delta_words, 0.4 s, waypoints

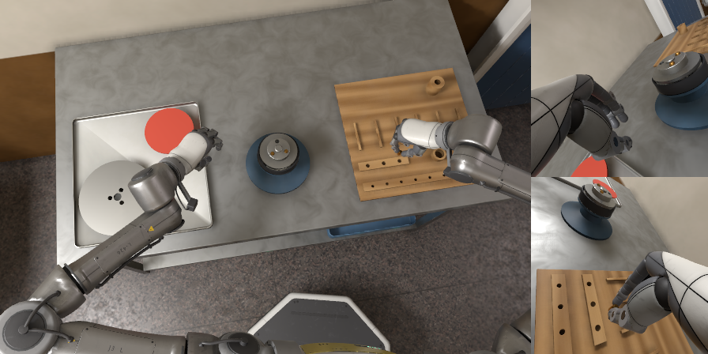R 338 1050 396, 0 100 0, -85 0 52, 0, tips 17 39 134, 18 60 136, 7 47 71, -11 44 62. L -154 1025 385, 18 94 29, -49 34 -80, 22, tips 15 -32 134, 25 -70 136, 6 -69 136, -11 -70 131. Base. Camera 1138, -1 95 30, 100 2 0

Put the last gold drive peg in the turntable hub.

R left 87 up 41 away 4 ccw 12t501509497i502491496m500500497r500500499 L right 0t500500500i500501500m500500500r500500500 B500500500
